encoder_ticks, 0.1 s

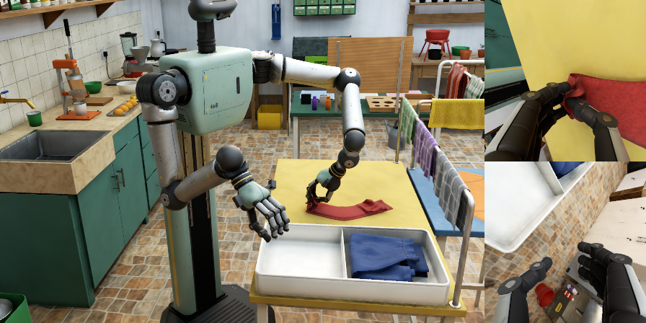R joints 7 4 -6 125 39 -90 -32, 579 -263 222, 66 0 -75, 75 0 66, 40, tips 0 -30 145, 23 28 147, 0 28 147, -23 28 147. L joints 81 44 -119 96 -72 21 -29, 331 262 46, -56 -12 -82, 80 17 -57, 4, tips 0 11 145, 23 -2 145, 0 -10 149, -23 -2 146. Torso joints 816. Base. Camera 1299 -1078 869, -66 65 -37, 71 70 -4
2127,2099,1978,3471,2496,1025,1687,40,0,-30,145,23,28,147,0,28,147,-23,28,147,2967,2548,700,3140,1228,2285,1717,4,0,11,145,23,-2,145,0,-10,149,-23,-2,146,816,0,0,2048

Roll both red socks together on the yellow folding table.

2127,2099,1978,3471,2496,1024,1687,40,0,-30,145,23,28,147,0,28,147,-23,27,146,2961,2485,663,3029,1206,2385,1651,0,0,2,141,23,0,145,0,-1,145,-23,1,145,816,0,0,2048
